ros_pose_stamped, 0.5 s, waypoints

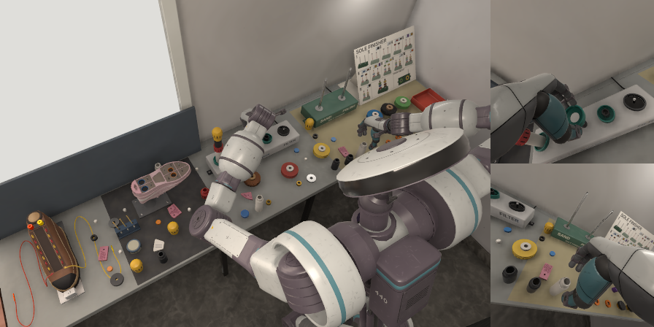R 503 -541 136, 0 0 -100, 97 -25 0, 62, tips 21 17 153, 34 99 155, 9 99 154. L 772 -99 180, -1 -11 -99, -100 -4 1, 47, tips 22 -24 153, 34 -91 154, 9 -91 154. Base. Camera -110 476 1403, 50 -30 -81, -51 -86 1
right_pose: {position: {x: 0.5031, y: -0.5406, z: 0.1362}, orientation: {x: -0.790, y: -0.613, z: 0.000, w: 0.001}}
right_gripper: {position: 0.0615}
right_thumb: {thumb_x: 0.0210, thumb_y: 0.0171, thumb_z: 0.1530}
right_index: {index_x: 0.0335, index_y: 0.0988, index_z: 0.1547}
right_middle: {middle_x: 0.0093, middle_y: 0.0992, middle_z: 0.1544}
left_pose: {position: {x: 0.7716, y: -0.0991, z: 0.1797}, orientation: {x: 0.722, y: -0.690, z: 0.037, w: 0.044}}
left_gripper: {position: 0.0474}
left_thumb: {thumb_x: 0.0219, thumb_y: -0.0235, thumb_z: 0.1530}
left_index: {index_x: 0.0340, index_y: -0.0913, index_z: 0.1544}
left_middle: {middle_x: 0.0091, middle_y: -0.0912, middle_z: 0.1542}
base: {forward: 0.0000, left: 0.0000, turn_left: 0.000}

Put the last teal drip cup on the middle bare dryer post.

right_pose: {position: {x: 0.5038, y: -0.5407, z: 0.1364}, orientation: {x: -0.787, y: -0.616, z: 0.000, w: 0.000}}
right_gripper: {position: 0.0614}
right_thumb: {thumb_x: 0.0211, thumb_y: 0.0167, thumb_z: 0.1532}
right_index: {index_x: 0.0335, index_y: 0.0983, index_z: 0.1547}
right_middle: {middle_x: 0.0092, middle_y: 0.0996, middle_z: 0.1544}
left_pose: {position: {x: 0.7872, y: -0.0966, z: 0.1160}, orientation: {x: 0.704, y: -0.707, z: 0.043, w: 0.045}}
left_gripper: {position: 0.0329}
left_thumb: {thumb_x: 0.0254, thumb_y: -0.0589, thumb_z: 0.1435}
left_index: {index_x: 0.0317, index_y: -0.0732, index_z: 0.1504}
left_middle: {middle_x: 0.0086, middle_y: -0.0745, middle_z: 0.1492}
base: {forward: 0.0008, left: 0.0001, turn_left: 0.000}
